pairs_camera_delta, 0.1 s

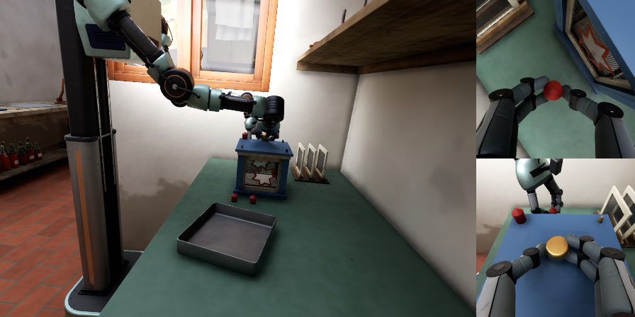R 110 -94 1045, -3 29 96, 100 7 2, 20, tips 0 -18 144, 12 20 146, -12 18 145. L 94 -62 1243, 23 96 15, -65 27 -71, 13, tips 0 14 143, 12 -17 146, -12 -15 145. Base. Camera 437, 7 -96 -28

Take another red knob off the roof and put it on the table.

R: position x=-1 y=+9 z=+2 rotation rx=-0.6 ry=+0.0 rz=+0.4 grip=-15 thumb thumb_x=+0 thumb_y=+34 thumb_z=-20 index index_x=+0 index_y=-29 index_z=-13 middle middle_x=+0 middle_y=-26 middle_z=-12 | L: position x=-30 y=+44 z=+17 rotation rx=-1.8 ry=-1.3 rz=+3.8 grip=-13 thumb thumb_x=+0 thumb_y=-29 thumb_z=-17 index index_x=+0 index_y=+27 index_z=-13 middle middle_x=+0 middle_y=+24 middle_z=-11 | base forward=+0 left=+0 turn_left=+0.0
